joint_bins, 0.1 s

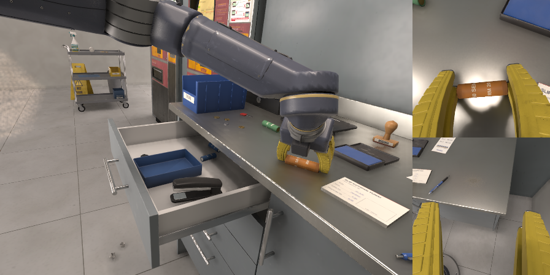R joints -53 59 77 126 -123 80 -4, 372 -638 379, 75 -1 -66, -16 -97 -16, 110. L joints 84 -15 -112 55 -150 84 75, 744 -167 160, 63 14 -76, 22 -97 0, 75. Camera 193 -355 425, 67 63 -39, 70 -71 5

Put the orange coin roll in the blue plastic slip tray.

128 128 128 128 128 128 128 255 132 130 128 134 129 133 129 151
